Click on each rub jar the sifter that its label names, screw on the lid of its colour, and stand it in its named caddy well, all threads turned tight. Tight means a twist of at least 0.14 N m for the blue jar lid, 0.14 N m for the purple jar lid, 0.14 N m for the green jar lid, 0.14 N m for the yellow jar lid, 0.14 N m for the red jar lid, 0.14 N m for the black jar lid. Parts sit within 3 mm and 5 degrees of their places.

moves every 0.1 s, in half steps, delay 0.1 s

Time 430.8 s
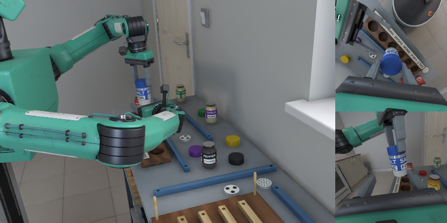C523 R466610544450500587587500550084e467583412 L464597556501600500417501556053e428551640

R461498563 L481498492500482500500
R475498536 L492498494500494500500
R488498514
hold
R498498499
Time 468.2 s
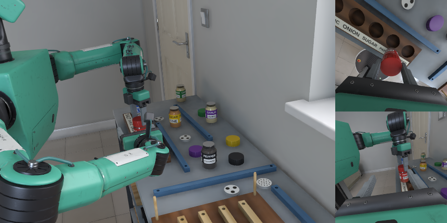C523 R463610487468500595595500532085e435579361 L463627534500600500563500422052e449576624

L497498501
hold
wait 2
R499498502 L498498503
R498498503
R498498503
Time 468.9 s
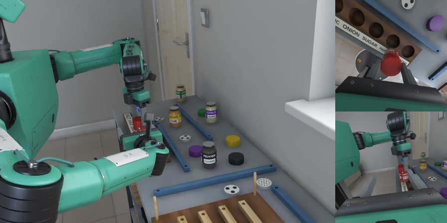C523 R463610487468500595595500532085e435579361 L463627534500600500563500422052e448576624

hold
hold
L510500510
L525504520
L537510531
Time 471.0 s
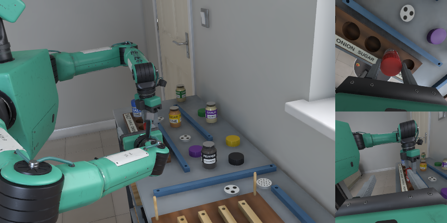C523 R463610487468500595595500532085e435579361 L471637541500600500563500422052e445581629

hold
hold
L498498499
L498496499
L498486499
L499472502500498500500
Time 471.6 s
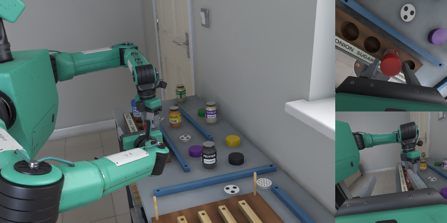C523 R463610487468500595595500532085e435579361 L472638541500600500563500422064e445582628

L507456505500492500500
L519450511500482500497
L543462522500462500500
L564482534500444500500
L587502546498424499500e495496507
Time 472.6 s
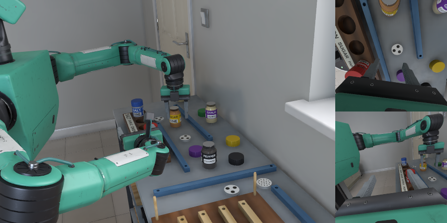C523 R463610487468500595595500532085e435579361 L499636555499600500600501494061e444581629

L512566508
L502544501498496499500
L498520499e503502495
Le502496497
hold
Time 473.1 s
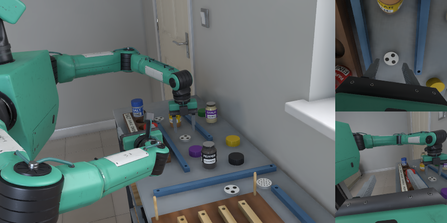C523 R463610487468500595595500532085e435579361 L504651558500600500600500508061e445587628

hold
L497514501
L497528501
L497536501
L499532502
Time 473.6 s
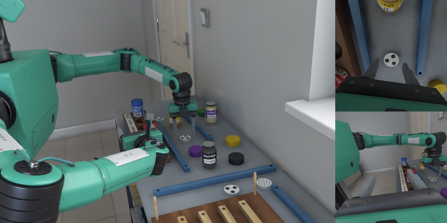C523 R463610487468500595595500532085e435579361 L504654558500600500600500508061e445588627

L499524502
L498514499
L498506499
hold
hold
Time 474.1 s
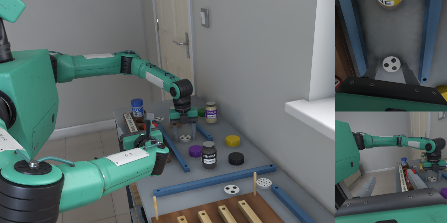C523 R463610487468500595595500532085e435579361 L504660558500600500600500508061e445591627

L499496502501500498460
L499498502501500498460
L497500501500500500460
L498500499500500500490
L498500499500500500490
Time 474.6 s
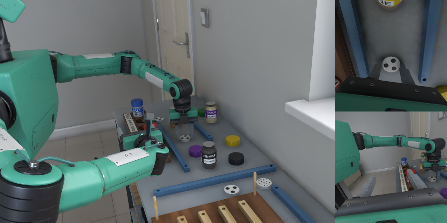C523 R463610487468500595595500532085e435579361 L504660558500600500600500508045e445591627

L498500499500500500490
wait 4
L506486509500492500500
L516470523500480500500
L532442542500458500500
L545422558500440500500
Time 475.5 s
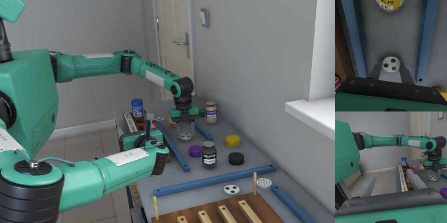C523 R463610487468500595595500532085e435579361 L505657560500600500599500514045e444590627

L561408576500420500500e496460509
L573406592501408498500e499456504
L578410598501402498500e509460494
L575424596501402498500e515470486
L567450583501412498500e519482479
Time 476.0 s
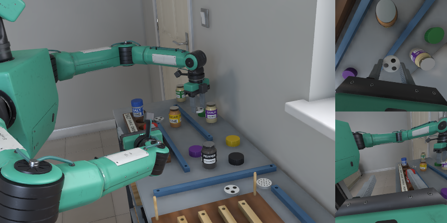C523 R463610487468500595595500532085e435579361 L522635580500600500565500576045e444580629

L554472569501428498500e520486478
L538490548501450498500
L521496529501470498500
L508498513501486498500
hold
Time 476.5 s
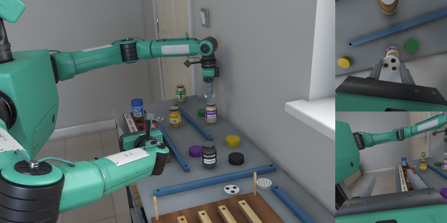C523 R463610487468500595595500532085e435579361 L535628596500600500512500599045e447577625

hold
hold
hold
L501514503
L502530504
L501538503
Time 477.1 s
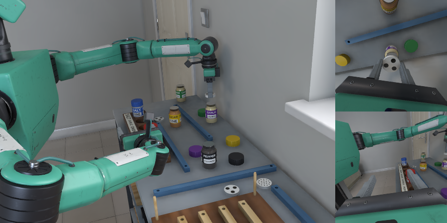C523 R463610487468500595595500532085e435579361 L535629597500600501510499599045e447578625

L500534500498500499500
L498524499
L497514501
L497512501
L498514499
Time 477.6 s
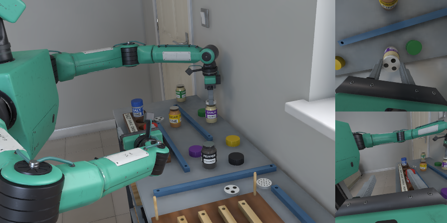C523 R463610487468500595595500532085e435579361 L536637598500600500510500599045e447582625

L498512499
L498504499
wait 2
L498516499
L498528499
L498534499
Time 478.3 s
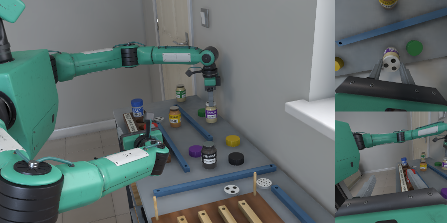C523 R463610487468500595595500532085e435579361 L536639598501600500510500599045e447583625

L498536499
L498538499
L498534499
R503500502 L498518499
L498500499
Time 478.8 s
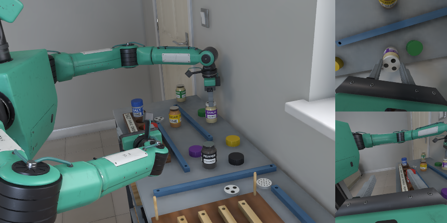C523 R462610487468500595595500532085e435579361 L536639598501600500510500599045e448583625

L498488499
L497478498
L494476498e504484498
hold
hold
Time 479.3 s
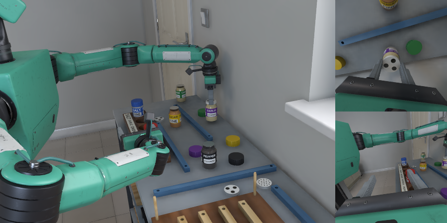C523 R463610487468500595595500532085e435579361 L536637597500600500510500599045e447581625

hold
hold
hold
L488496496500496500500
L478496492500490500500
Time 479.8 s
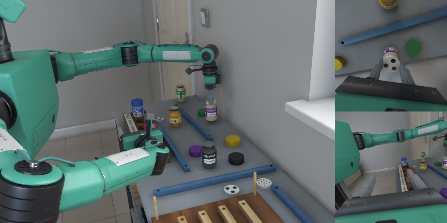C523 R463610487468500595595500532085e435579361 L536637598500600500510500599045e447581625

L472496491500488500500
L474496492500488500500
L483502493
L493508495
L498512499
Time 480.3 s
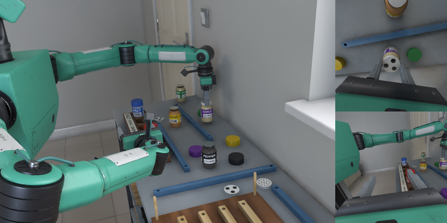C523 R463610487468500595595500532085e435579361 L530637596500600500502500600045e444581629

L498512499500500500515
L497506501
hold
hold
hold
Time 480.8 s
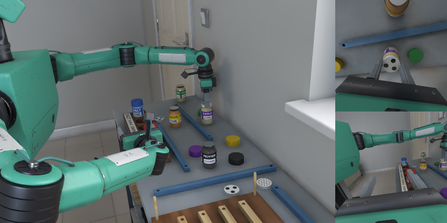C523 R463610487468500595595500532085e435579361 L531639595500600500502500600045e444582629

hold
L498496499
L498482499
L497466498
L495454487500494500500
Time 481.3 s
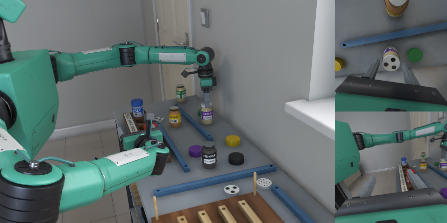C523 R463610487468500595595500532085e435579361 L531638596500600500502500600060e445582629

L490450469500484500500
L483464437500472500500
L475484410500460500510e516496480
L469496384498448499500e526500469
L465498371499442497500e532502461
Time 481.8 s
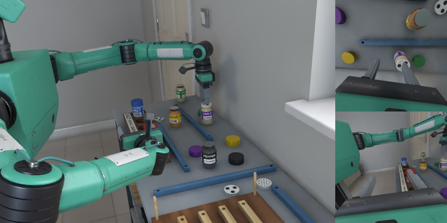C523 R463610487468500595595500532085e435579361 L527630581500600500478500598069e446579627

L461500366500438500500e533500455
L461498366500438500500
L464496366498438499500
L463502367498438499500
L466514380497442501500e538514431
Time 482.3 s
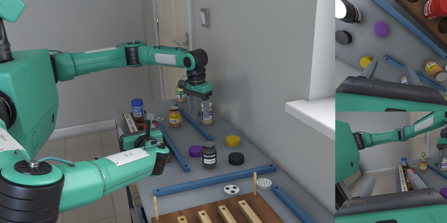C523 R463610487468500595595500532085e435579361 L518630545500600501430500571070e455579615

L472530396498452499500e530516438
L478558426498466499500e520532453
L485576455498478499500e510540471
L494568481
L498546496
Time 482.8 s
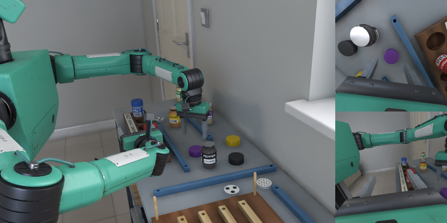C523 R463610487468500595595500532085e435579361 L513643525500600500410500544070e461585601

L497520501
hold
L499498502
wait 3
L499498502
hold
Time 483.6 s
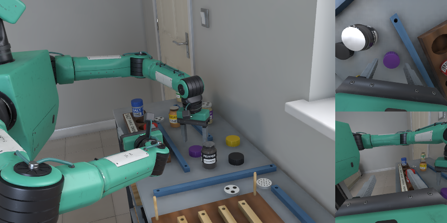C523 R463610487468500595595500532085e435579361 L513647524500600500410500544070e461589601

L499498502500498500500
hold
hold
L498508506
L499518512
L499534512
